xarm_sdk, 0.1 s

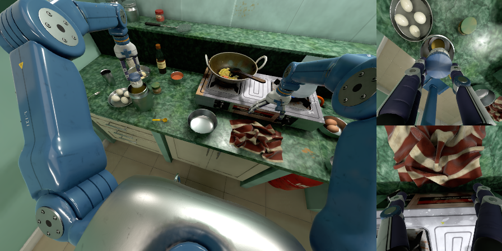R 659 -225 941, 0 0 -100, 0 100 0, 126, tips 0 -75 146, 12 74 147, -12 74 147. L 611 477 1058, -4 3 -100, 64 -76 -5, 49, tips 0 33 157, 12 -33 158, -12 -33 158. Camera 146 23 1465, 51 18 -84, 32 -95 -1
right.set_servo_cartesian([659.4, -225.0, 941.4, 180.0, -0.2, 180.0])
right.set_gripper_position(850)
right.move_thumb(0.0, -74.9, 145.6)
right.move_index(11.5, 73.6, 146.7)
right.move_middle(-11.5, 73.6, 146.7)
left.set_servo_cartesian([611.2, 477.5, 1058.1, -177.1, 0.3, 40.1])
left.set_gripper_position(330)
left.move_thumb(0.0, 32.8, 156.7)
left.move_index(11.5, -33.2, 157.9)
left.move_middle(-11.5, -33.4, 157.8)

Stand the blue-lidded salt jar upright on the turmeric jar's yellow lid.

right.set_servo_cartesian([659.5, -225.2, 941.3, 180.0, -0.1, 180.0])
left.set_servo_cartesian([611.6, 482.9, 1058.5, -177.0, 0.1, 40.1])
left.set_gripper_position(230)
left.move_thumb(0.0, -56.8, 108.6)
left.move_index(11.5, 31.3, 134.6)
left.move_middle(-11.5, 31.5, 134.8)
